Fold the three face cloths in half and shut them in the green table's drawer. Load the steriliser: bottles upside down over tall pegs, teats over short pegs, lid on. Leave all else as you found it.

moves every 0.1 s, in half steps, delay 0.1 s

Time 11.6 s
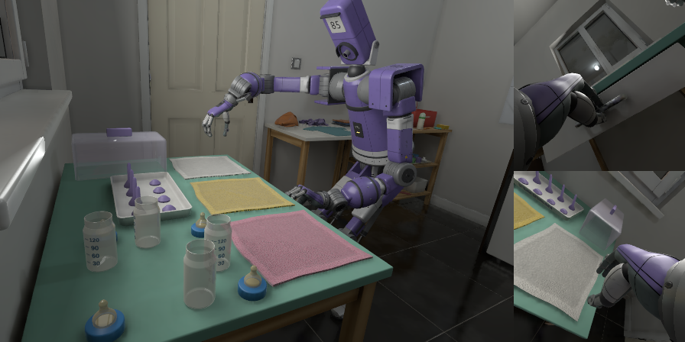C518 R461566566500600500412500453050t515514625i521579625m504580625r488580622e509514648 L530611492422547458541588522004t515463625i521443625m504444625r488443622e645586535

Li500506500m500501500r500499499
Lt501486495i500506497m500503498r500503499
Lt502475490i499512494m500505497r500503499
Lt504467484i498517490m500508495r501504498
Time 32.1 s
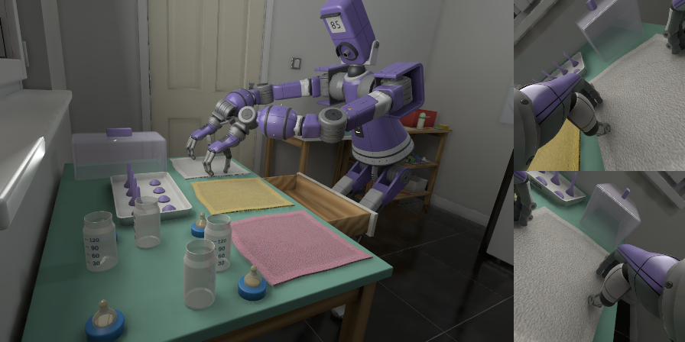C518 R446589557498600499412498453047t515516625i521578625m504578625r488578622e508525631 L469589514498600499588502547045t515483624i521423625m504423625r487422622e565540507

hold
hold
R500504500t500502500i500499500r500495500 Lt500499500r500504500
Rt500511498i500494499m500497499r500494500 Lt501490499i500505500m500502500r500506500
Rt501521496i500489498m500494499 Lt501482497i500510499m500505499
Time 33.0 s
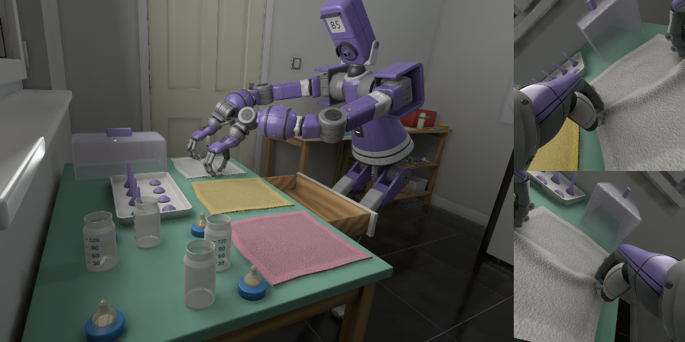C518 R446590557498600499412498453006t517544618i521561622m504569623r488571622e508526631 L468590514498600499588502547009t517458619i520437623m504430624r487429622e565540507

Rt500501501i500496500m500494500r500494500 Lt500498501m500506500r500506500
Rt500502500i500495499m500495499r500494500 Lt500498500i500504499m500505499r500505500
Rt500501501i500496500m500495500r500495500 Li500504500m500505500r500505500
Rt500506498i499493498m500494499r500496500 L500502500t501492497i500508498m500507498
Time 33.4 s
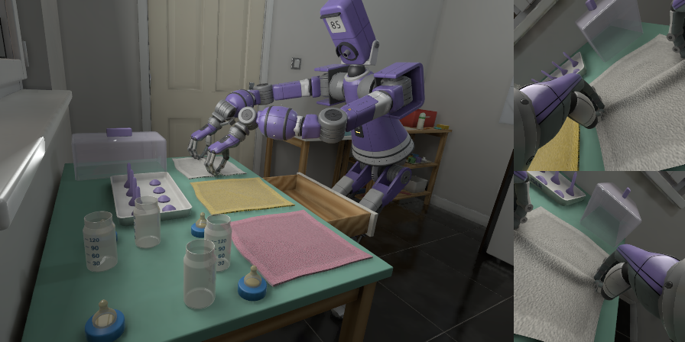C518 R446590557498600499412498453003t517544619i521559623m504564624r488563622e508526631 L469590514498600499588502547003t517456619i521440623m504435624r487437622e565540507

Rt500507498r500497500 Lm500506499r500503500
Rt501514494i499489496m500492498r500497500 Lt501487495i499511497m500508498r500503500
Rt502515494i500488496 Lt501485493i499512496m500507498
Rt502515493i500487496m500492498r500498500 Lt501485493i499513496m500508498r500502500
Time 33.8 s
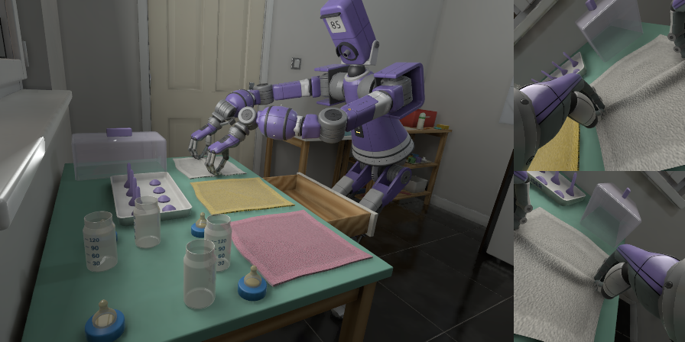C518 R446590557498600499412498453000t516545620i520558624m504562624r488559622e508526631 L468590514498600499588502547000t517455620i521441624m504439624r487441622e565540507

Rt502516492i500486495m500492497r500498500 Lt502484493i500514495m500508498r500502500
Rt502517492i499486495m501491497r500497500 Lr500502500
Ri499486494 Lt502485493i499515494m501508497r500503500
Rt502517492i499485494 Li498515494m501508497r500503500
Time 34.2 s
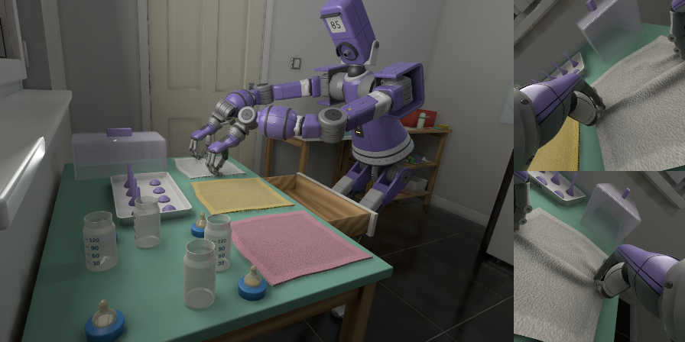C518 R446589557498600499412498453000t517546620i520558624m504559624r488556622e508526631 L468590514498600499588502547000t517449618i522443624m504443624r487443622e565540507

Rt502517492m500492497r500498500 Lt501488494r500503500
hold
R499494502t502518492i500484494m500491497 L501492498i499515494m500503499
R501476503t502518491 L503474499m500504499r500501500
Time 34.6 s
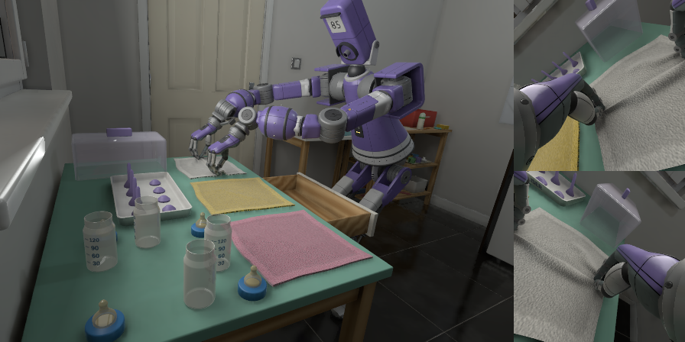C518 R446589557498600499412498453000t516546620i520557625m504559625r488554622e508526631 L469590514498600499588502547000t515447618i521443624m504447623r487446622e565540507

R503460502t502517491i499484494m501492497r500499500 L503458502t503488494
R506450502t503514493i498486494r500498500 L504450505i500517493e498476485
R506448502501500498500t503514493i498485494m500496498 L507448504501500498500m500504498r500501500
R505446503t500491506i501497501m500499502r500495500 L507444504t500510506i501503500m500501502r500506500
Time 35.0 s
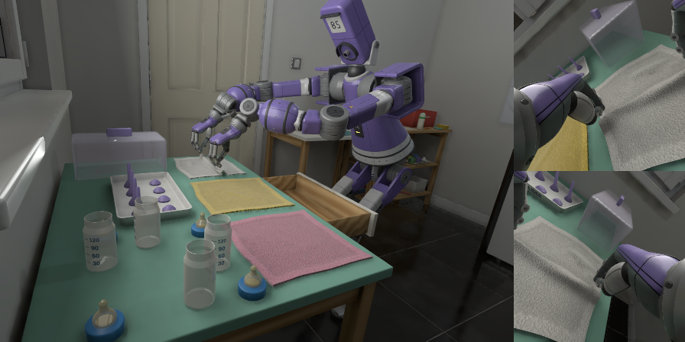C518 R447580558498600499412498453000t515551619i520556625m504553623r488553622e507522633 L470581514498600499588502547000t515448618i521443625m504447623r487447622e565537504

R508446503501500498500r500497500 L510446504i500503501
R513446506t500493505i501494500m500498502r500499500 L511446505501500498500i500504500m500502502r500501499
R516452505501500498500t501503499i499491497m500498499 L516454505t500506503i499507499
R511472505t501504498m500498499 L510472504t500501500i499505498m500501499r500497500
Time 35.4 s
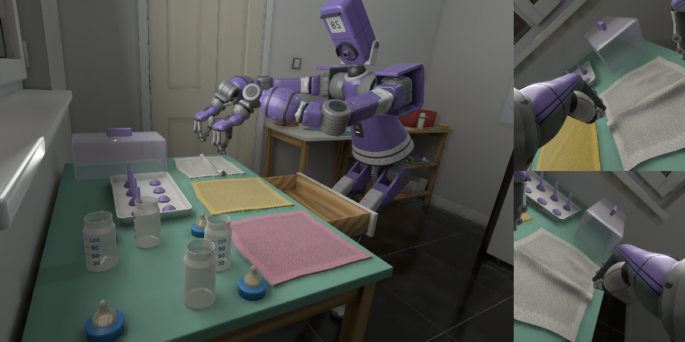C518 R449569559499600500412499453000t515545624i522555627m504552626r488550622e507517636 L472569515499600500588501547000t515455623i522445626m504449625r487451621e565532501

Rt500502499i499495498r500501500 Lt500498499m500501499
Rt501502500 Li500504498m500501499
Rm500499500 Lt500498500i500503499m500501500
R497506498t500493501i501504501m500508502r499509501 L497504501t500507502i500495501m500492502r499491502
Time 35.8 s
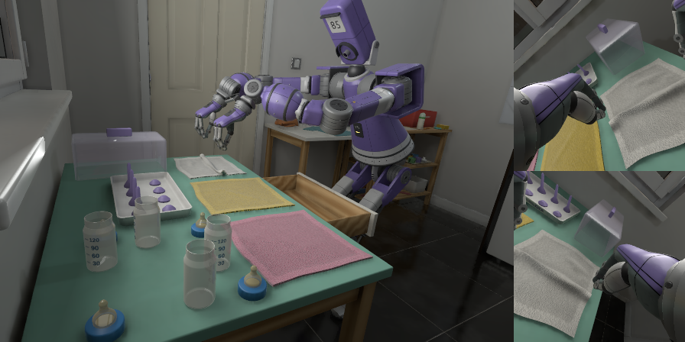C518 R450567559500600500412500453000t515544624i521554626m504551625r488551622e507515637 L473567516499600500588501547000t515456623i521446625m504449625r487449622e565531500

R492512497499500502500t500473502i501519502m500522503r499521502 L494510498499500502500t500526503i500483502m499478503r499477503
R490516496t500459501i501535500m500540501r500538500 L490516496t500537502i501465501m500462501r499467501
R493518496i499528499m500530498 L492520495t500533500i500471500m501470499r501468498
R493520496t500479498i499518498m500517498 L493520496t500522498i500480498m501483498
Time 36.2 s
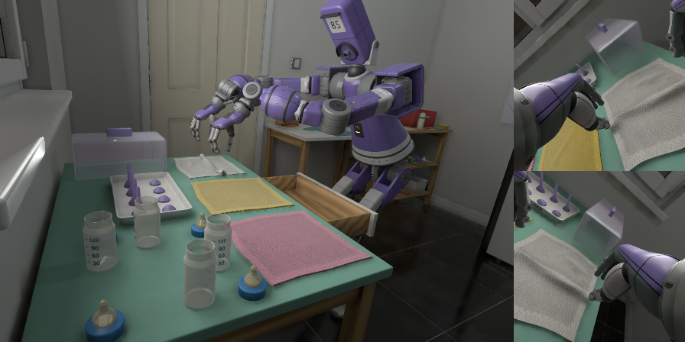C518 R448569558499600500412499453050t515515626i522579628m504581628r487580624e507516636 L471569515499600499588501547047t515484626i522421628m503421628r486422624e564532501

R490522496i499509498m500506498r500508498 L493522496i499492498m500492498r501490498
R490524496 L490524496
R493528496 L490528496
R493528496m500501500 L492528497m500499500
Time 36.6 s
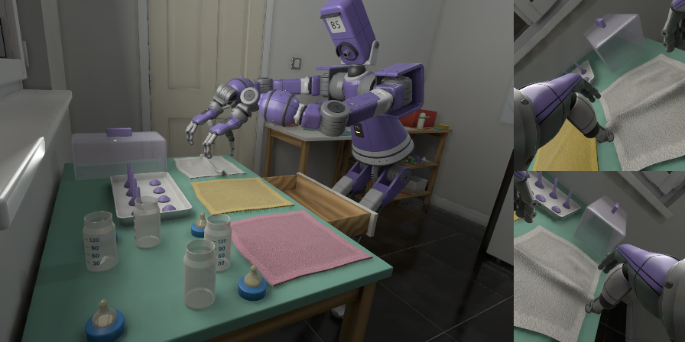C518 R446574557499600500412499453076t515501624i521592625m504592625r487593621e507518634 L469574514499600499588501547075t515499624i521408625m504408625r487407622e564533503

R495528497 L495528497
R495526497 L497526498
R497528498 L497526498
R498528499 L498528499
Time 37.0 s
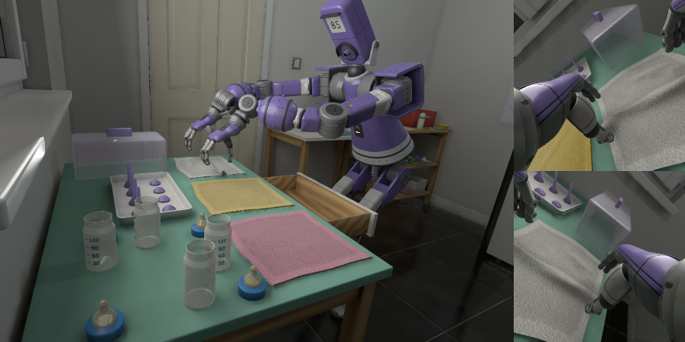C518 R445580557499600500412499453077t515501624i521592625m504592625r487593621e507521632 L468580514499600499588501547076t515499624i521408625m504408625r487407622e564536505

R500528500 L500528500
R502524501 L500524500
R500522500 L500524500
R500520500 L500520500
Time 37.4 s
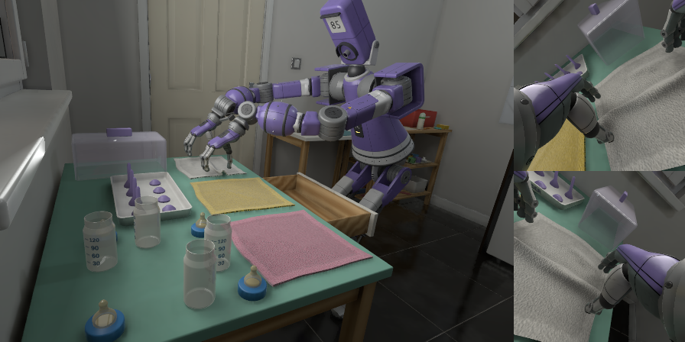C518 R445586557499600500412499453077t515501624i521592625m504592625r487593621e507524631 L468586514499600499588501547076t515499624i521408625m504408625r487407622e564538506

R500518500 L500518500
R500514500 L500514500
R500512500 L500512500
hold
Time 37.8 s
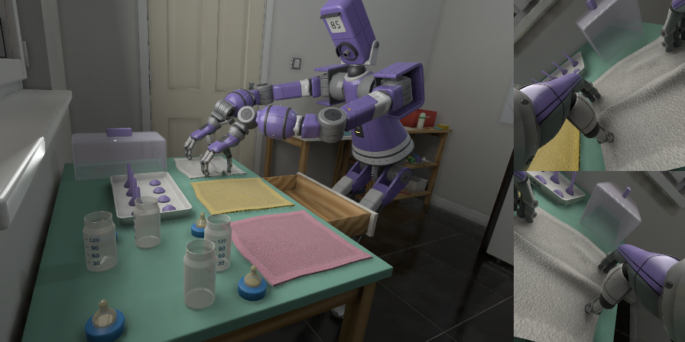C518 R445589557499600500412499453077t515501624i521592625m504592625r487593621e508526630 L468589514499600499588501547076t515499624i521408625m504408625r487407622e564540507

R500504500 L500504500t500499500
Rt501501500
hold
Rt501503500i500498500m500498500r500498500 Lt500497500i500502500m500502500r500502500
Rt501505500i500496500r500493500 Lt500494500i500503500r500506500
Rt501511501i500493501m500497500 Lt501488501i500506501m500503500r500506500
Rt501514501i500492501m500495500r500495500 Lt501485501i500508501m500505500r500505500
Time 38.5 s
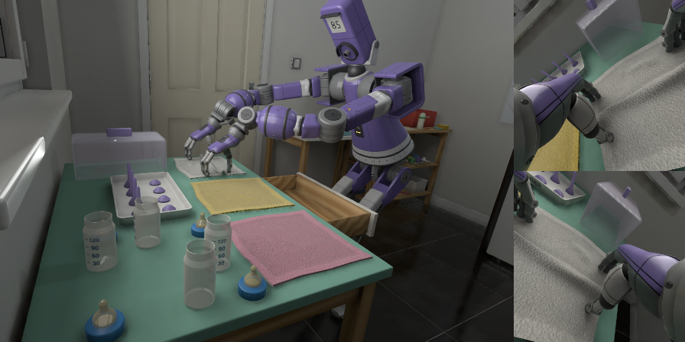C518 R445590557499600500412499453075t515501624i521591625m504592625r487590621e508526630 L468590514499600499588502547075t515499624i521409625m504408625r487409622e564540508

Rr500497500 Lt501486500i500507500m500505500r500503500
Rt501512500i500494500m500495500 Lt501485500i500507500m500505500
Rt501512499i500494499m500496500r500497500 Lt501485498i500508499m500506499r500504500
Rt501514498i500492499m500495499r500497500 Lt501489499m500507500r500505500
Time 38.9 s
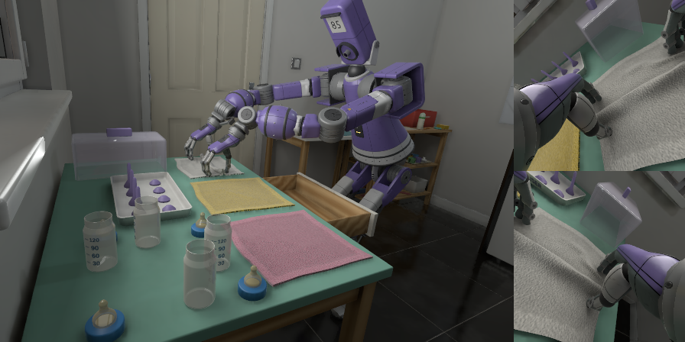C518 R445589557499600500412499453062t515509625i521585626m504588625r487585621e508526630 L468589514499600499588501547059t515489625i521416626m504412625r487415622e564540508

Ri500492499m500494499r500495500 Lt500493499r500506500
Rt500507499m500493500r500493500 Lt500499500i500501500m500502500r500502500
Rt500503500r500493500 Lt500504500i500498500m500499500r500498500
Rt500501500i500497500m500496500r500494500 Lt500508500i500495500m500498500r500495500
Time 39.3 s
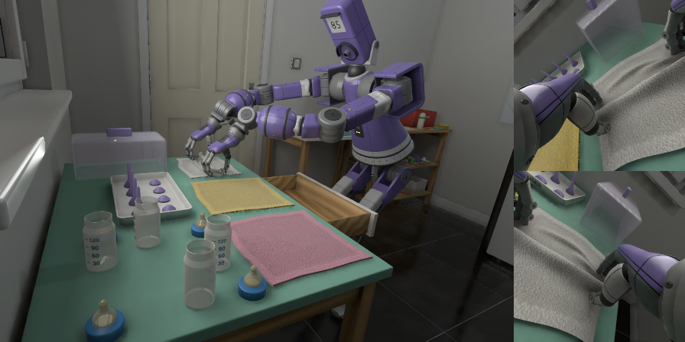C518 R445590557499600500412499453045t516520624i521578625m504582624r487579621e508526630 L468590514499600499588502547047t515482624i521421625m504418625r487420622e564540508

Rt499500500m500497500r500496500 Lt499509500
Rt500499500m500497500r500497500 Lt499510500i500495500m500498500
Lt500509500i500496500m500497500
Rr500498500 Lt500508500
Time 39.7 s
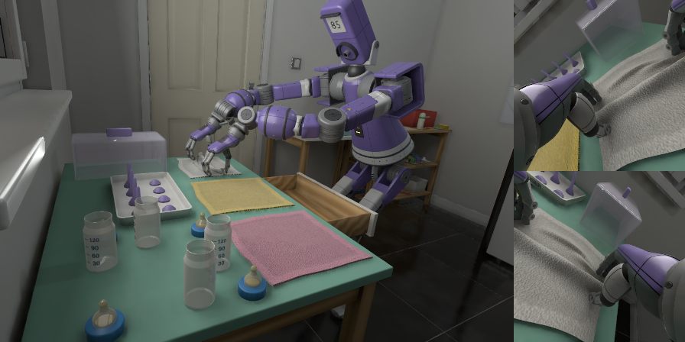C518 R445590557499600499412499453043t516519624i521576625m504579625r487573621e508526630 L468590514499600499588502547055t515487624i521417625m504417625r487416622e564540508

Ri500499500 Lt500505501i500500501m501500501r500502500
Rt499498500i500501500m500499500r500502501 Lt500501501i500500501m501499501
Rt499495500i500503500m500502500r500507501 Lt500494500i500503500m500501500r500505500
Rt499493500i500505500m500504500r500510500 Lt501488499i500506499m500503499
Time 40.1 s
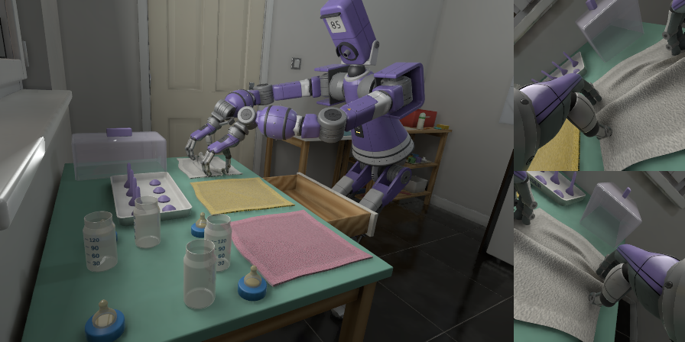C518 R445590557499600499412499453044t516519624i521577625m504578625r487573622e508526630 L468589514499600499588502547059t515490625i521416626m504416626r487417622e564540508

Rt500492501i500506500m500504500r500509500 Lt501482498i500510499m500505499
Rt500493501i500505501m500504501 Lt501482498m500505500r500502500
Rt500493501i500504501r500502500 Lt501489499i500506500m500505500r500504500
Ri500503500m500503500 Lt500496500i500504500m500505500r500506500
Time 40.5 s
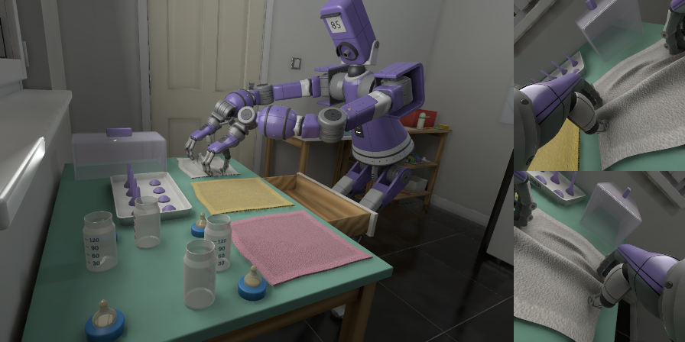C518 R445590557499600499412499453053t515514624i521582625m504581625r487583622e508526630 L468590514499600499588502547038t516475623i521423625m504420625r487421622e564540508

Rt500496500i500501500m500501500r500498500 Lr500506500
Rt500499500i500501500 Lt500502500i500501500m500502500r500502500
Rt500505500i500498500m500498500r500494500 Lt499508501i500498500m500499500r500496500
Rt500510499i500495500m500497500 Lt499512501i500495500m500497500r500493500
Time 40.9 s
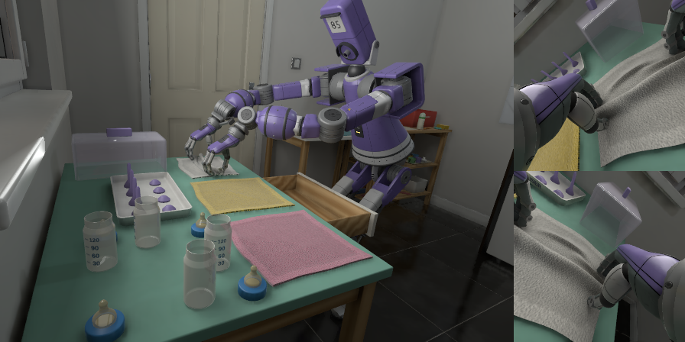C518 R445589557499600499412499453055t515512624i521582626m504582625r487581622e508526630 L468590514498600499588502547035t516474623i521425625m504423625r487427622e564540508

Rt501514498i500493499m500496499 Lt499513501i500495500m500496500r500494500
Rm500496500 Lt500512500i500495500r500496500
Rt500506500m500496500r500497500 Lt500511500i500496500m500497501
Rt500501500m500496500r500496500 Lt500509500
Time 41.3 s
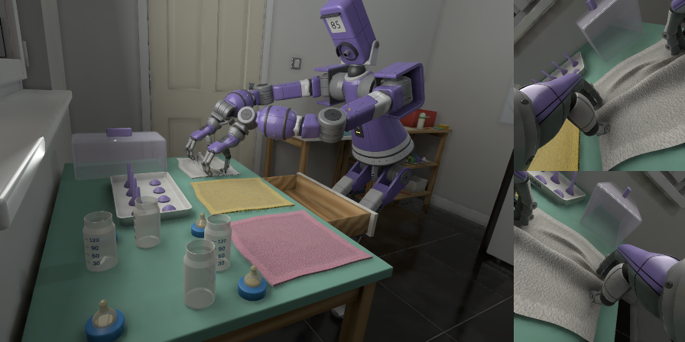C518 R445590557499600500412499453040t516524623i521577625m504579625r487577622e508526630 L468590514498600499588502547048t515484624i521421625m504420625r487420622e564540508

Rt500499501r500496500 Lt500503501i500500501m500501501r500502500
Rt500498501m500498500r500499500 Lt500495500i500502500m500501500r500506500
Rt499494501i500501501m501500500r500503500 Lt501489499i500505499m500502499
Rt499492501i500502501m500501501r500506500 Lt501484498i500508499m500503499
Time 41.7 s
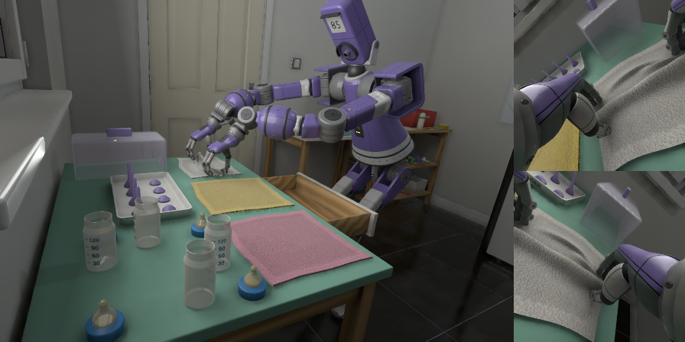C518 R445590557499600499412499453038t516524624i521576625m504577625r487573622e508526630 L468590514499600499588502547051t515486624i521420625m504420625r487423622e564540508

Rt499491500m500501500
Rt499491500m500501500 Lt500492499i500504500m500503500r500502500
Rt500492500i500502500 Lt500498500m500503500r500504500
Rt500493500m500501500 Lt500501501m500503500
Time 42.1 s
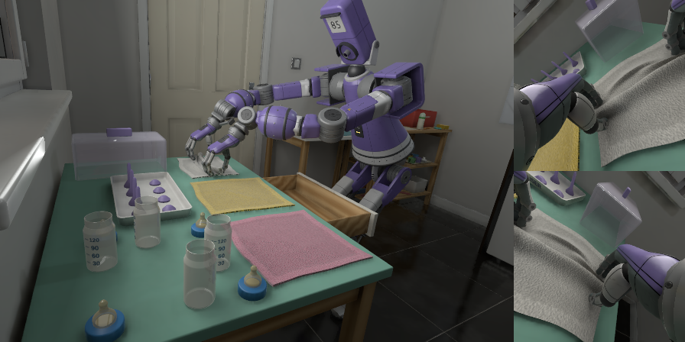C518 R445590557499600499412499453045t515517624i521577625m504578625r487579622e508526630 L468590514499600499588502547034t516474623i521426625m504422625r487426622e564540508

Rt500498501i501500500m500499500r500498500 Lt500502501i500501500r500503500
Rt500505500i500497500r500493500 Lt500503500r500500499
Rt501510500i500495500m500498500 Lt499506500i500499500m500501500r500497500
Rt501514498i500493499m500497499 Lt499508501i500498501m500500501r500494500
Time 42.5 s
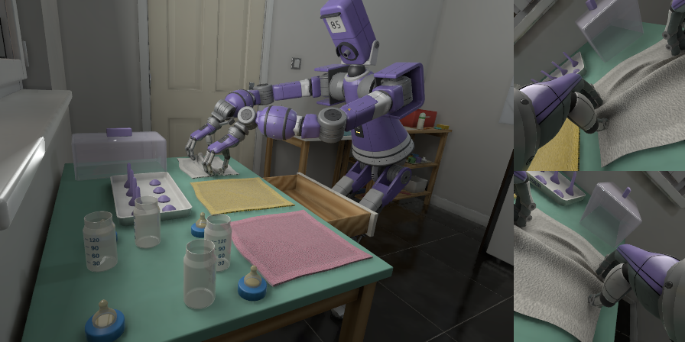C518 R445589557499600499412499453046t515516624i521577625m504578625r487575622e508526630 L468590514498600499588502547034t516474623i521426625m504424625r487429621e564540508

Rt501512498 Lt499508501
Rt500507499m500497500r500498500 Lt500507501i500497500
Rt500501500r500497500 Lt500505501i500499500m500502500r500501500
Rt500499500i500499500r500499500
Rt499495501i500500501r500502500 Lt500500501i500501501m500503500r500502500
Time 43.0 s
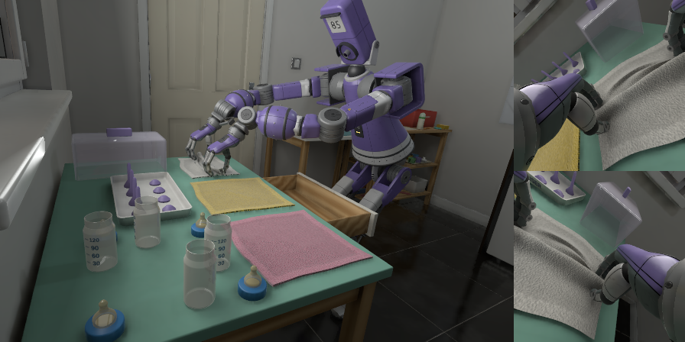C518 R445590557499600499412499453032t516526623i521572625m504575625r487570622e508526630 L468590514498600499588502547040t515480624i521425625m504424626r487424622e564540507

Rt499498501m500500501r500500499 Lt500497500i500502500r500506500
Rt500503500i500498500m500499500r500499500 Lt501488498i500506499m500504499
Rt500506499i500497499m500498499r500497500 Lt501482496i500510498m500506498r500505500
Rt500506499i500496499m500497499 Lt501482496i500510498m500506498r500503500
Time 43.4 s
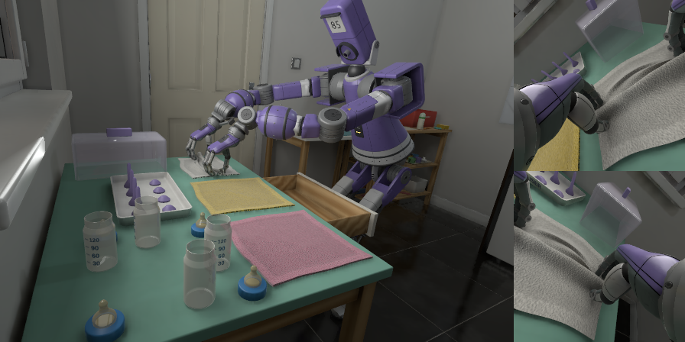C518 R445590557499600499412499453033t516526624i521572625m504575625r487570622e508526630 L468590514499600499588502547033t515476624i521428625m504427625r487430622e564540507

Rt500508498i500495499m500496499 Lt501488497i500508499m500506499r500503500
Rt501509498i499494499m500496500 Lm500505500r500504500
Rt501516495i499490498m500494499r500499500 Lt500498500r500504500
Rt502518494i499488497m500493499r500498500 Lt500498500i500505499m500504500r500504500
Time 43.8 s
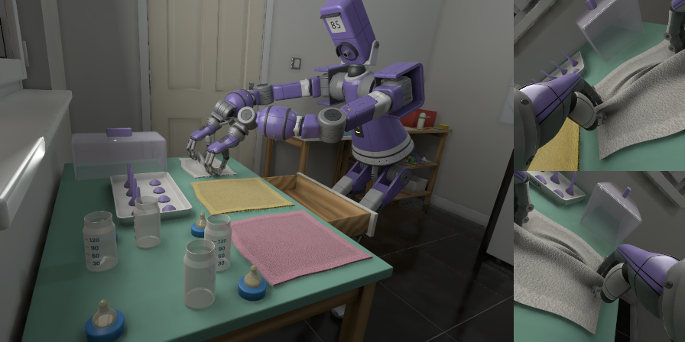C518 R445590557499600499412499453021t516534622i521568625m504571625r487568622e508526630 L468590514498600499588502547014t516462621i521435624m504432624r488434622e564540508

Rt501516494i500488497m500493498r500497500
Rt501512496i500489497m500494499r500497500 Lt500496499i500505499m500504499r500502500
Rt501512496i500489497m500494499r500497500 Lt500493498i499507499m500505499r500502500
Rt501514495i500488497m500494499r500497500 Lt501491497i499508498m500505499
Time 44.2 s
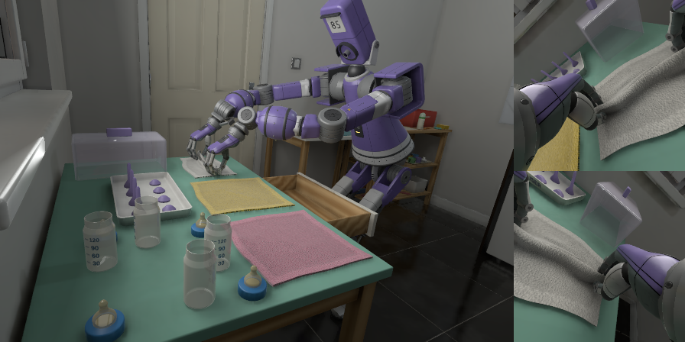C518 R445590557499600500412499453008t517542620i521563624m504566624r488565622e508526630 L468590514498600499588502547011t516462622i521437624m504435624r488437622e564540507

Rt501515493i500487496m500493498r500497500 Lt501486495i499511497m500507499r500502500
Rt501516493i499486496r500497500 Lt502483493i500512496m500507498r500502500
Rt502518492i499485495m501493498 Lt502480491i500514495m500508497
Rm501493498r500498500 Lt502480491i500514495m500508497r500502500
Ri500484495m500492498r500498500 Lt502480491
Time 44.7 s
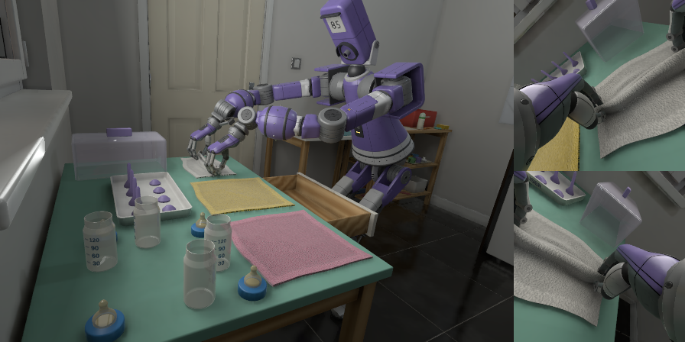C518 R445590557499600500412499453006t517543621i521563624m504564624r487561622e508526630 L468590514498600499588502547006t516460621i521439624m504438624r488440622e564540507

Rt502519491r500498500 Lt502479491i499515495
Lm501508497r500501500
Rt502520491i499483494m501492497r500498500 Lt502479490r500501500
Lt502478490i499516494m501509497r500502500
hold
Rm500491497 L500502500
R500494500t502521490 L500494500m500509497
R500482500r500499500 L500482500
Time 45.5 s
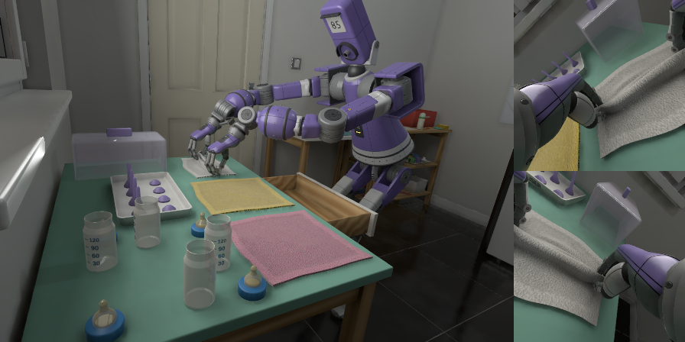C518 R445589557499600499412499453005t517543621i521562625m504563625r487559622e508526630 L468590514498600499588502547005t516459622i520439625m504438625r488443622e564540507

R500472500i499482494 L500470500i500517494
R502466501r500499500 L500464500r500501500e498480489
R502464501 L502464501t502477489m500509496
R502462501t502522489m500491496r500499500 L502464501i499517494
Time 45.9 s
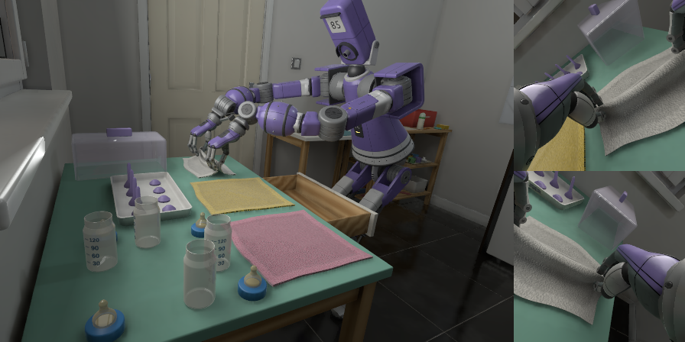C518 R445584557499600500412499453005t517542622i522562625m504563625r487558622e507524631 L468584514499600499588502547005t516460622i521439625m504439625r488444622e564537506

R502464501i498482493 L502464501501500498500
R502464501r500499500 L502464501
R504464500501498498500t502523489m501491497 L503464502501500498500t502476489m501509497r500501500
R506466502 L506466502
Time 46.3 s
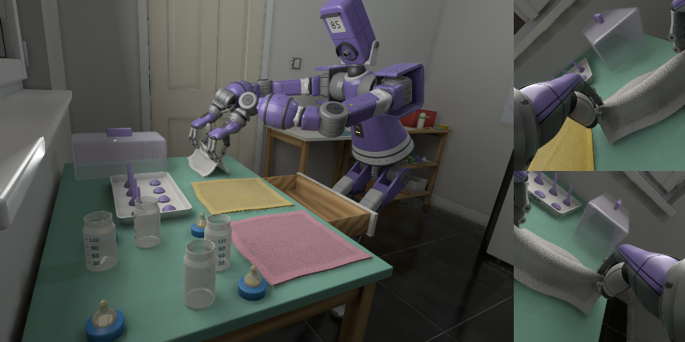C518 R446576557499600500412499453005t517542622i521561625m503562625r487557622e507520633 L469576514499600500588501547005t517460622i522440625m503439625r488444622e564534504

R508466503501500498500 L510466504
R511468505r500499500 L512468503t502475488i498518493m501510496
R515468507 L514468504
R516468505 L516468505i499518493
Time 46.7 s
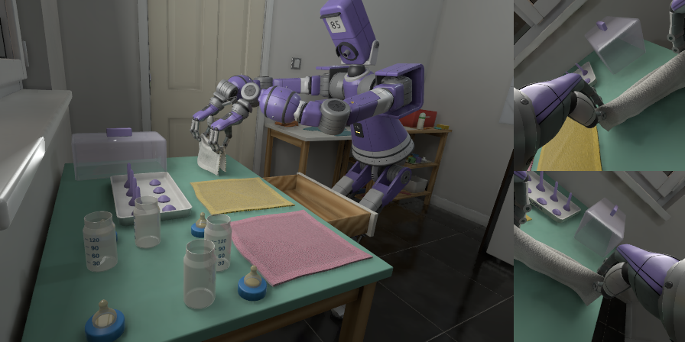C518 R448569558500600500412500453005t517542622i520561625m504562625r487557622e507517635 L471569515500600500588500547005t517460623i521440625m504440625r488445622e564532502

R516472505 L517470506
R516472505 L517472504r500501500
R516474505 L514476504
R514478504 L513480506501500498500
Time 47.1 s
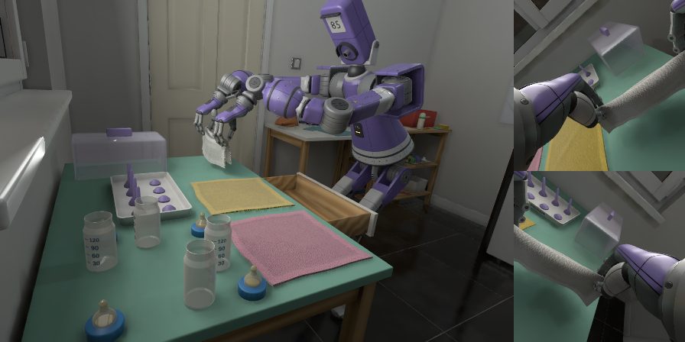C518 R451562559500600500412500453005t517542622i520562625m504562625r487556622e507514638 L474562516499600500588501547005t517460623i521440625m504440625r488445622e565530499

R508488503 L508488503
hold
hold
hold
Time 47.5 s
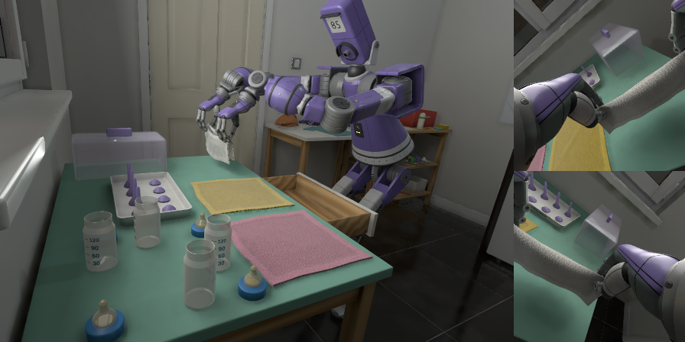C518 R453559560500600500412500453005t517542622i520561625m504562625r487556622e507512640 L476559516500600500588500547005t517460623i521440625m504440625r488446622e565530499

hold
hold
R501500498
hold
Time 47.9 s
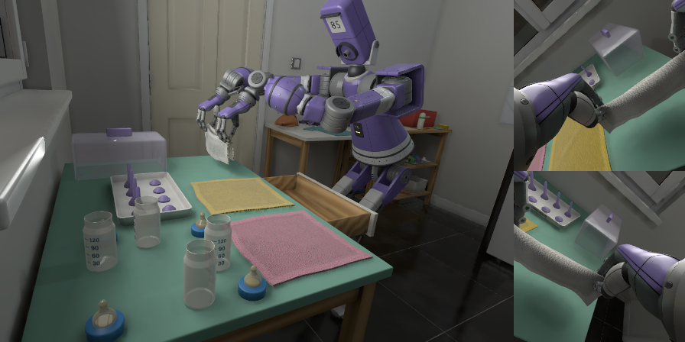C518 R453559560500600500412500453005t517542622i520561625m504562625r487556622e507512639 L476559516500600500588500547005t517460623i521440625m504440625r488446622e565530499

hold
hold
hold
hold
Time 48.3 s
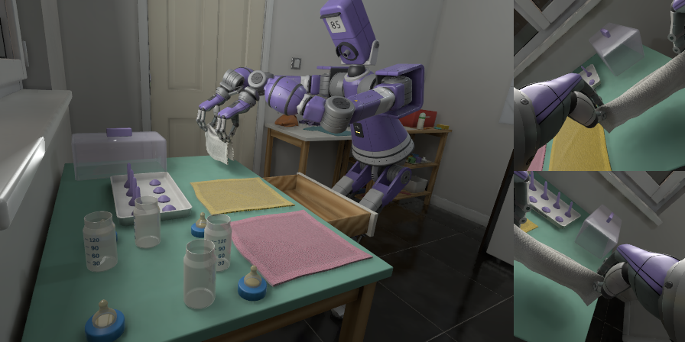C518 R453559559500600500412500453005t517542622i520561625m504562625r487556622e507512639 L476559516500600500588500547005t517460623i521440625m504440625r488446622e565530499

hold
hold
hold
hold
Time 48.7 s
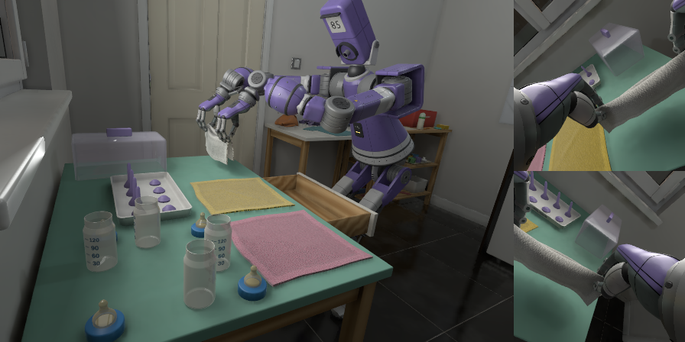C518 R453559559500600500412500453005t517542622i520561625m504562625r487556622e507512639 L476559516500600500588500547005t517460623i521440625m504440625r488446622e565530499

hold
hold
hold
hold
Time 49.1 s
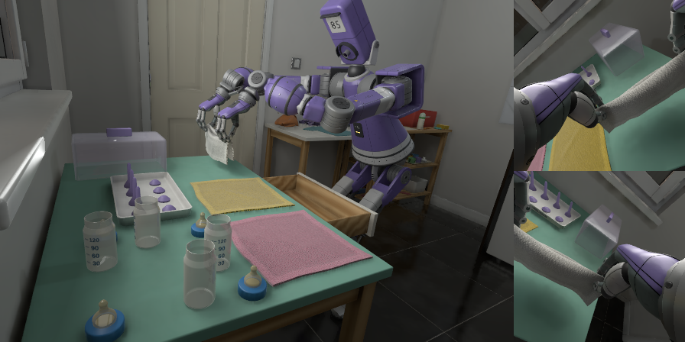C518 R453559559500600500412500453005t517542622i520561625m504562625r487556622e507512639 L476559516500600500588500547005t517460623i521440625m504440625r488446622e565530499

hold
hold
hold
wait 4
R506500499 L504500500e502494494
